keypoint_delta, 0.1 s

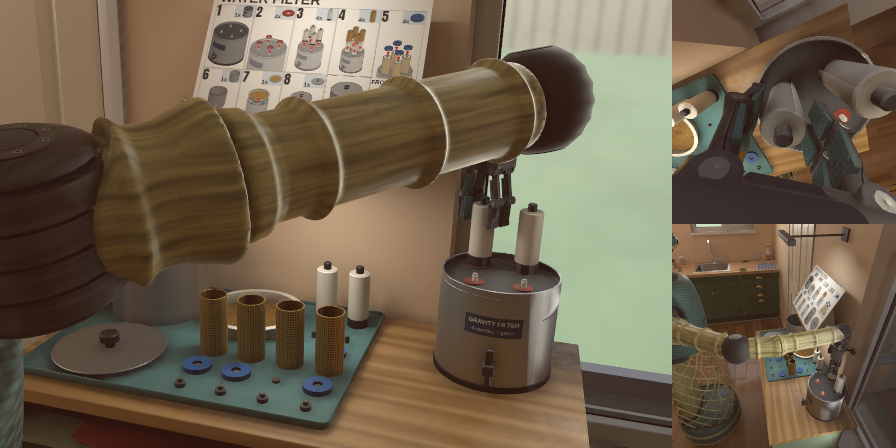R 284 353 1229, 0 100 0, 58 0 -81, 52. Base. Camera 631, 1 30 96, 100 -3 0

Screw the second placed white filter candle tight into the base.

R500501500480500479519500520 B500500500
